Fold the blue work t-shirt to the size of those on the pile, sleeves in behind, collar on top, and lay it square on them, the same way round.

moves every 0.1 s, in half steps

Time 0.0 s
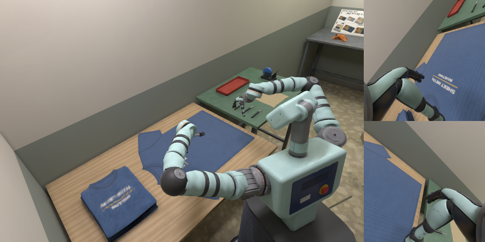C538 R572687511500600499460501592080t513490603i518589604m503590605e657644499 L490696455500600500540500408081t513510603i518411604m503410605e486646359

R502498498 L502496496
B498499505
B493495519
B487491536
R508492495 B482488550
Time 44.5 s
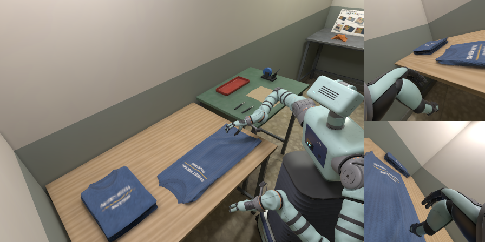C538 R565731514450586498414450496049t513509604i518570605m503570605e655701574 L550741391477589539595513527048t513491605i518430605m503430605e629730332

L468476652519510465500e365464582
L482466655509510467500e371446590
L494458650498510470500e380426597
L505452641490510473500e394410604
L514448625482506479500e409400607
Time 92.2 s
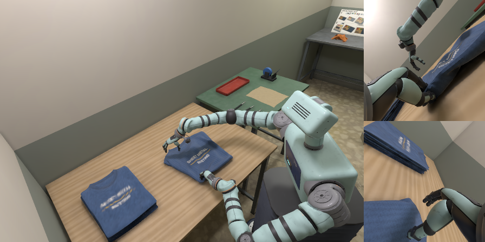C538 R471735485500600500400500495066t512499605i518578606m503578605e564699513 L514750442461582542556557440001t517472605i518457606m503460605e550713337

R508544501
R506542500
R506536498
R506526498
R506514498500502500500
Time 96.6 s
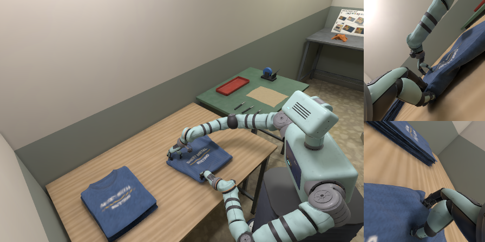C538 R474753484501600500400501497042t510505604i517558605m503561605e566707512 L514750442461582542556557440001t517472605i518457606m503460605e550713337

Ri500496500m500496500
R504502496i500496500m500496500
R504502496i500496500m500496500
R504504494i500495500m500496500
R506504494i500495500m500496500
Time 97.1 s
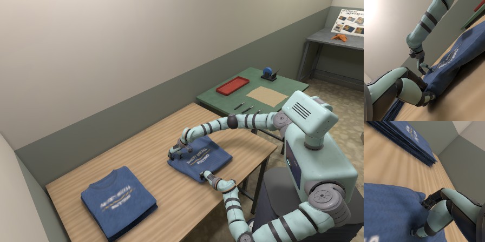C538 R474753484501600500400501497036t509506604i517553605m503556605e566707512 L514750442461582542556557440001t517472605i518457606m503460605e550713337

Ri500495500m500496500
R504502496i500495500m500496500
R504502494i500494500m500495500
R504504494i500494500m500495500
R504504494i500493499m500495500
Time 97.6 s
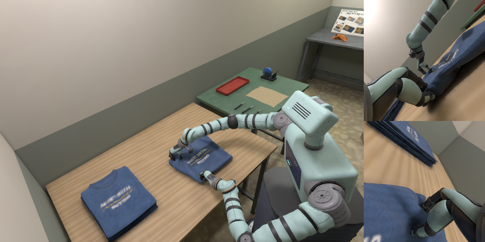C538 R475753483501600500400501497029t509506604i517546606m503549605e567707513 L514750442461582542556557440001t517472605i518457606m503460605e550713337

R506502494i500493498m500495500
Ri500494498m500495500
R504504496m500495500
R504504494m500495500
R504502494m500494500
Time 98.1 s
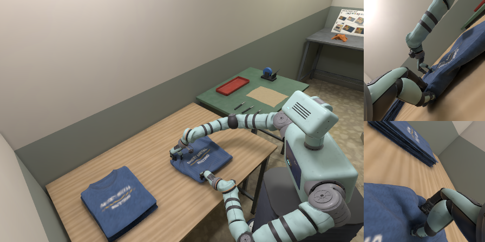C538 R476753482501600500400501497022t509506604i518539604m503542606e567707513 L514750442461582542556557440001t517472605i518457606m503460605e550713337

R504502496t504513500m500498499
Rt504526496i499490495m501495496
Rt506538491i497482490m501490494
Rt506538488i497481488m501489494
Rm501490495
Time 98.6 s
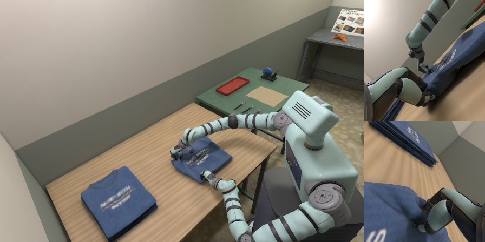C538 R476752482501600500400501497007t510517604i517535603m504537604e567707513 L514749442461582542556557440001t517472605i518457606m503460605e550713337

Rt506535487m501490494
Rt506536486
hold
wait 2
R504478504 L504474502498502500500
R505454508500498502500t506536486 L508448505498502498500
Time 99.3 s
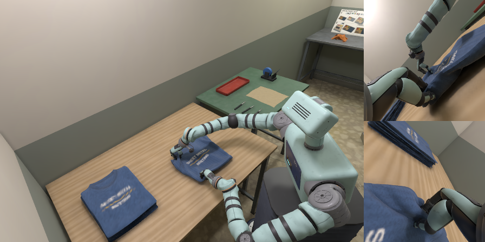C538 R476750483500600500400500497006t510518604i517535603m503538604e567706514 L515746442462582542555557439001t517472605i518457606m503460605e549711337

R507442509 L510440507496502498500
R513438509500500502500 L511438509496502498500e479450508
R523430518499502508500 L521432518500504498500e481450513
R532424529499504512500 L530426526502508500500e483454517
R536420533499504512500t506535486 L534422531504512502500e485456519
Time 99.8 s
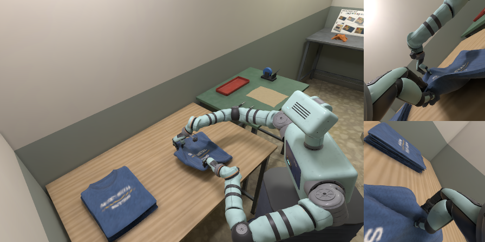C538 R481731488493600500400493498005t510519604i518536603m503538605e572699522 L520728448465583543553556436001t517472605i518457606m503460605e544699339

R534420533499504512500 L532422531504512504500e485454519
R534422533501504512500 L530422528504510504500e486452523
R534422531501502514500 L532422529504510502500e488452523
R534420531499502514500 L532422531504512502500e492450523
R536420531499504512500 L532422531504512502500e494450524
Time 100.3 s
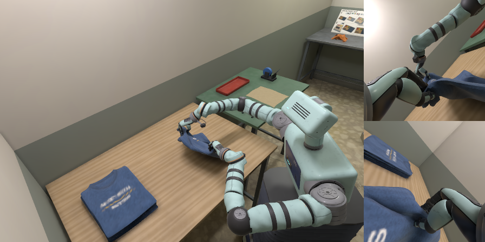C538 R490710498480598500402480501005t510519604i518536603m503538605e583690533 L528706457467580550544560433001t518472605i518457606m503461605e541685346

R536420531501504512500 L532422529504510502500e496450524
R536422531501504514500 L534422529506510502500e496450524
R538418533501506514500 L536418531506510502500
R539416535501506514500 L538418533508508503500
R541414535501508516500 L538416533508506505500
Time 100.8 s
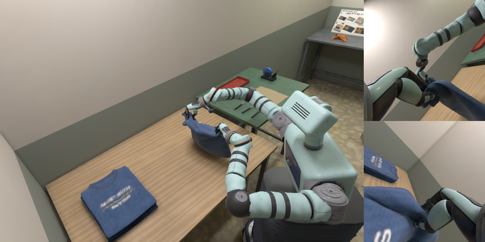C538 R499688508467594502406467506005t510519604i518536603m503539605e596678541 L537685467469577556537564433001t518472605i518457606m503461605e540671354

R544416533501508516500 L540414531508506505500
R542416533501508516500m502488493 L540416531510508505500e509452533
R542416533503508516500 L540416531510508505500
R541416535503508516500t506535486 L540416531508506503500
R541416535503508516500 L540416533508506503500
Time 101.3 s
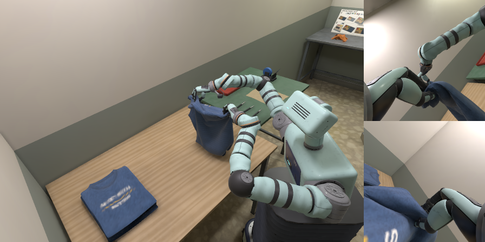C538 R510666518453588507413452513005t510520604i518536603m503539606e613662543 L548662477471571563530570435001t518472605i518457606m503461605e543657363

R542416533503508516500 L540416533510508503500
R542418531503508516500e581396458 L540416531510508505500
R544416531503508516500e571424459 L540416529510506505500
R544414533505508516500 L540416531510506503500
R541418535505508516500 L538418533510506503500
